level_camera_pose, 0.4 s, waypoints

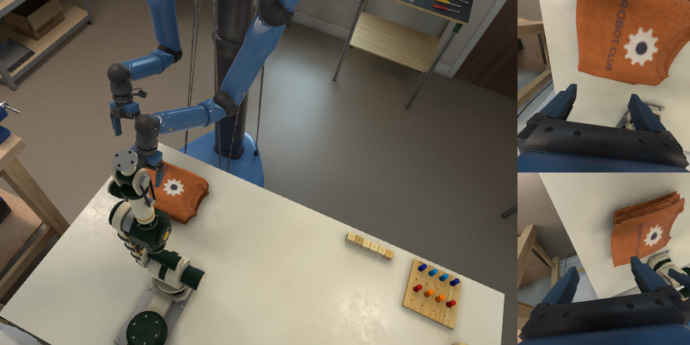R -376 1146 872, 8 87 -48, 90 -27 -34, 94. L -287 1135 684, -15 96 -23, 93 6 -36, 93. Base. Camera 2103, 8 84 54, 100 -9 0
R406787468508587452590473466094 L428784421485596477593506464093 B500500500

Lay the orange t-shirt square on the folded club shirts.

R402785470508588452590473466094 L448782420482595476593509464094
